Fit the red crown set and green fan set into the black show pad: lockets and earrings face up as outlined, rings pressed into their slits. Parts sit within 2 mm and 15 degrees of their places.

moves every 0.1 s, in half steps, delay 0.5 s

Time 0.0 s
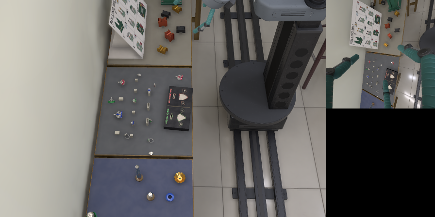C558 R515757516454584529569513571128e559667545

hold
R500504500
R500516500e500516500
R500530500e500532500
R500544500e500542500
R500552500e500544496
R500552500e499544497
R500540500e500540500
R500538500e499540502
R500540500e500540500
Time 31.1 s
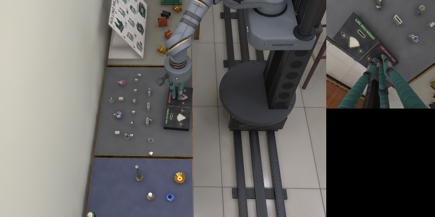C558 R502828476501600500401501512021e532735522

hold
R499506497499510502500
R499516497499518502500
R500530500
R500536500500504500500
R500528500
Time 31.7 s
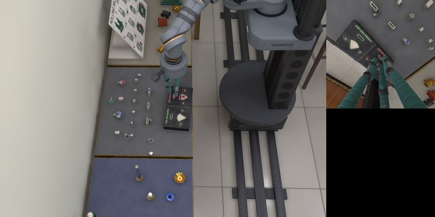C558 R498823477501600500401501512021e531734523

R500514500
hold
hold
R500500500500500500489
hold
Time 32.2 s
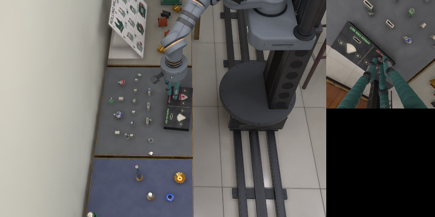C558 R498828476500600500402500520021e530736522

hold
hold
hold
R500500500500500500495
hold
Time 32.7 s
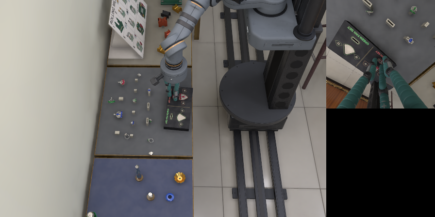C558 R498830476500600500402500520018e530736522

hold
R500490500
R504482501
R521484512500494500500
R539492526502488501500
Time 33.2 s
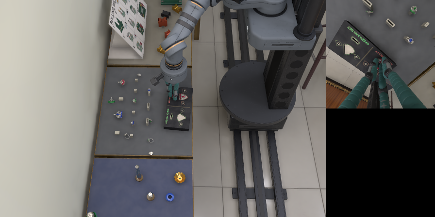C558 R498830476500600500402500520014e530736522

R549496534500486500500
R550498532501486498500
R531500518501490498500
R510500506
hold
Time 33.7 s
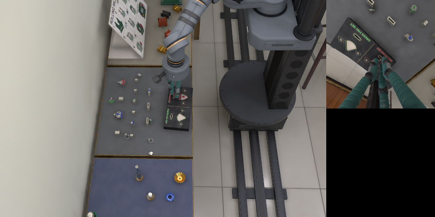C558 R501827478500600500402500517014e531734523

hold
hold
hold
hold
R500506500500502500500
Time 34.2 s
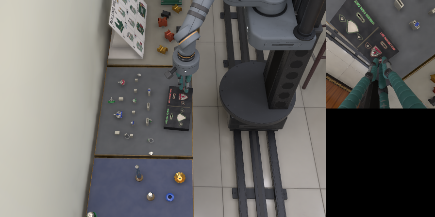C558 R509827483500600500400500509014e537728529

R501510498500504500500
R501510498
R500508500
R500506500
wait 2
R500504500
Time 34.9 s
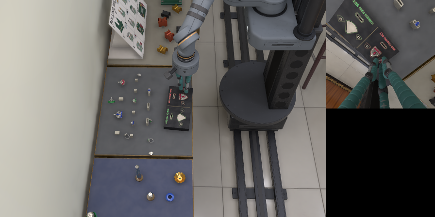C558 R509828483500600501401500511014e537729529

R500506500500500500510
R500506500500500500508
hold
hold
R499496502500500500494
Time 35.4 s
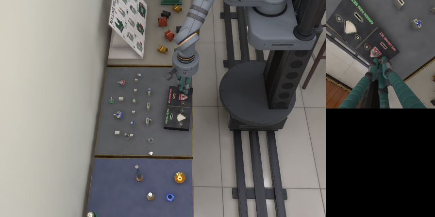C558 R509829483500600500401500511014e536730529

R494470504496490505500
R488444510492476514500
R475452520489450530500
R461476530487426540500
R451494533495412541500
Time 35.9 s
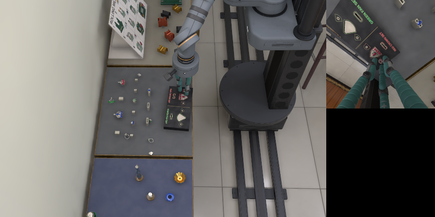C558 R509830483500600500401500511021e536730528

R449498534504410540500
R447500531514412535500
R447500531521412534500
R445502532526414533500
R447500533526416533500
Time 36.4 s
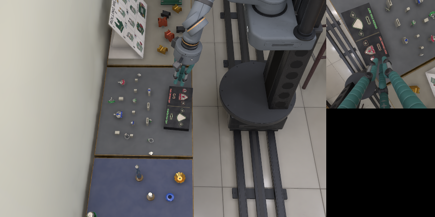C558 R503821488480597487408477469016e542721541

R446500535530416535500
R447500533532418534500
R447502533535418531500
R447500531539420526500
R453500527539432515500
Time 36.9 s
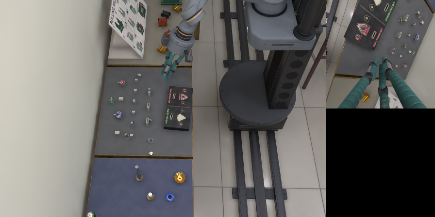C558 R489821497464591478472467410016e542719551

R460502521536446505500
R466500515532452501500
R476500512525462501500
R485500511517474500500
R492500503509486499500
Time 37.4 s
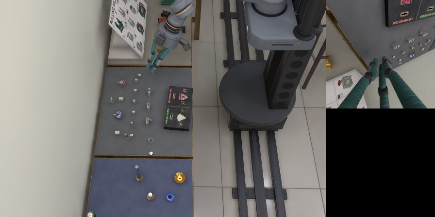C558 R475821506458588476549499413016e537718556

hold
hold
hold
hold
R494500500503498497500
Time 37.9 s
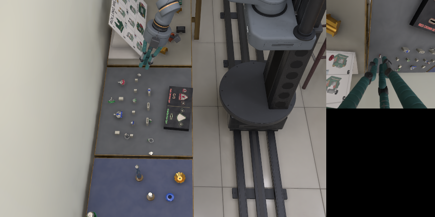C558 R468822510466592483575516436016e531720554

R490500498509496488500
R481500493516494476500
R476502489522490465500
R475512486523488462500
R478526490519490467500
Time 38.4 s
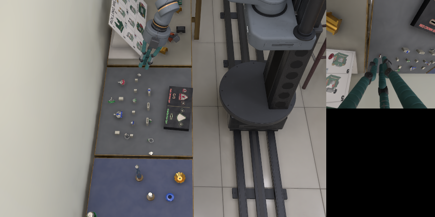C558 R468822510466593483576516437016e530720553

R488544493512494479500
R496556499505498491500
R499550502
R499534502
R498518499
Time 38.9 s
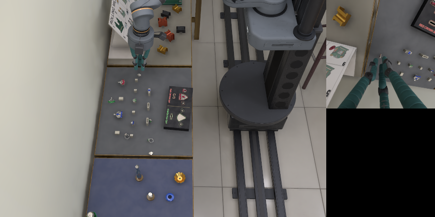C558 R462823507493600497584504445016e517731542

R498510499500500500484
R500506500
hold
hold
hold
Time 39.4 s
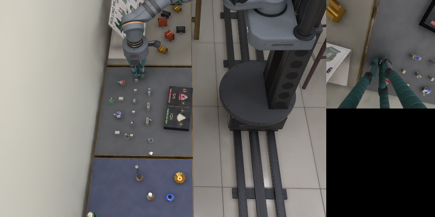C558 R461834507500600500585500447016e510744536

hold
hold
hold
hold
hold
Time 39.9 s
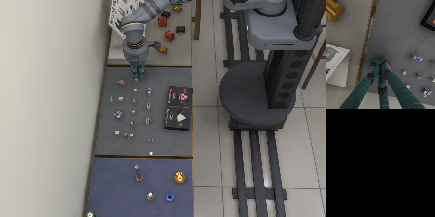C558 R461835507500600500585500447008e509744536

R500492500
R501478498499498502500
R509456493497490507500
R521438484492476514500
R542442469487454527500
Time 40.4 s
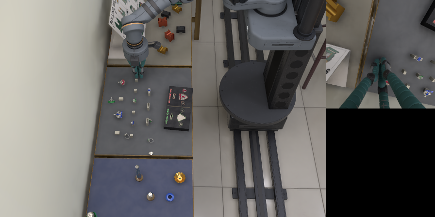C558 R461835507500600500585500447007e509744536

R560458455486432537500
R575476445493418536500
R579490438506412528500
R577502433518410515500
R575506432529410503500
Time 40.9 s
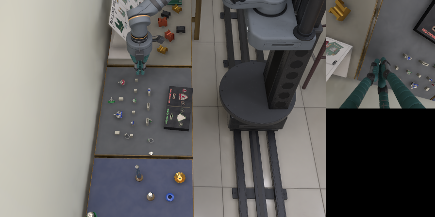C558 R464825504492600496591506458007e514736538

R570522435535414486500
R564540439537420471500
R545540455527440474500
R524524477515466484500
R508508495505488493500
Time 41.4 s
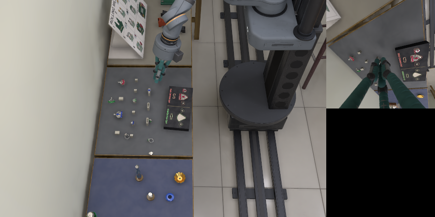C558 R484821489477596484590527535007e533722542

hold
hold
hold
hold
R500504500
